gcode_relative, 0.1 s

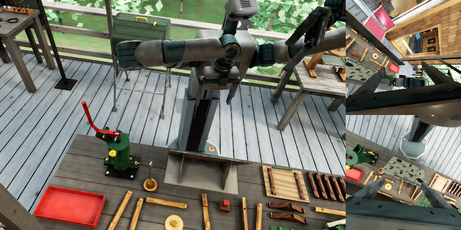R 416 -147 551, 0 0 -100, 0 100 0, 128. L 485 46 816, 47 -73 -50, 22 -46 86, 128. Base. Camera 1102 -466 1206, -68 15 -72, 14 99 8

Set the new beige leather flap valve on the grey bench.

T1 G91 G1 X-0.1 Y-1.1 Z-0.1
T2 G91 G1 X0.0 Y-1.0 Z0.0
M100 (base) -0.2 -0.4 0.0
